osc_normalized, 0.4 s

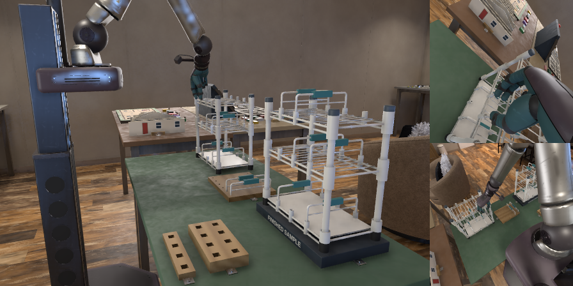R 483 118 348, 15 0 -99, -3 100 0, 26, tips 15 26 124, 24 67 126, 6 67 125, -10 40 66, -21 39 60. Base. Camera 83 -1282 481, 31 92 -23, 95 -32 -1

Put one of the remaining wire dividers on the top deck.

[0.065, -0.565, -0.151, -0.001, -0.107, -0.014, 0.48, 0.000, 0.000, 0.000, 0.000, 0.000, 0.000, 0.000, 0.000, 0.000, 0.000, 0.000, 0.000, 0.000, 0.000, 0.000, 0.000, 0.000, 0.000]
